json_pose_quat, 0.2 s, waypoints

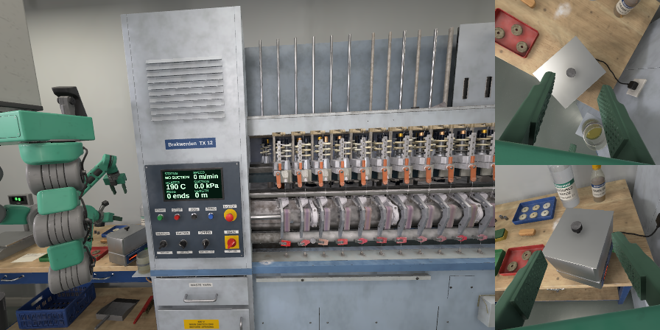R 408 108 1245, 81 34 -47, 39 -92 0, 80. L 531 172 1375, 37 21 -91, 50 -86 0, 52. Base. Camera -409 -996 1683, 95 28 -13, 28 -96 -4
{"right": {"position": [0.408, 0.108, 1.245], "rotation": [0.102, -0.840, -0.169, -0.505], "gripper": 0.080}, "left": {"position": [0.531, 0.172, 1.375], "rotation": [0.055, -0.942, -0.255, -0.211], "gripper": 0.052}, "base": [0.000, 0.000, 0.000]}

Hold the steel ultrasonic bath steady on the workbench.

{"right": {"position": [0.408, 0.108, 1.229]}, "left": {"position": [0.531, 0.172, 1.359]}}
